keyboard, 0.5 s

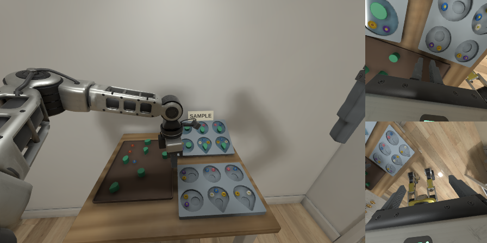R 258 97 120, 0 100 0, 90 0 -44, 110. L -31 363 356, 1 100 0, 19 0 -98, 17. Base. Camera 431, 0 49 87, 100 0 0

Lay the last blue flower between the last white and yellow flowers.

L> a107 f7 w37 e3
